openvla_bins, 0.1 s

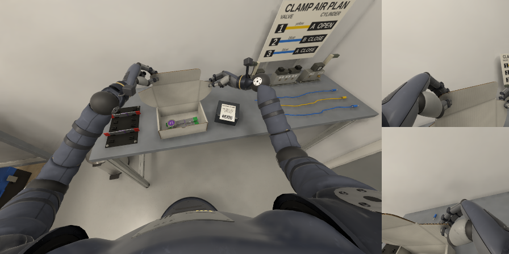R 96 -213 634, -88 30 36, -3 -81 58, 0, tips 14 42 122, 24 53 123, 3 56 124, -10 43 56, -22 42 51. L -144 -202 519, 59 -14 79, 14 99 8, 0, tips 18 -42 123, 24 -56 127, 5 -51 124, -10 -41 57, -22 -41 52. Camera 1436, 0 -58 -81

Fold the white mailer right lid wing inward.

128 128 128 128 128 128 0 128 128 128 128 128 128 128 128 128 128 128 128 128 128 128 129 133 129 147 125 129 1 128 128 128 128 128 128 128 128 128 128 128 128 128 128 128
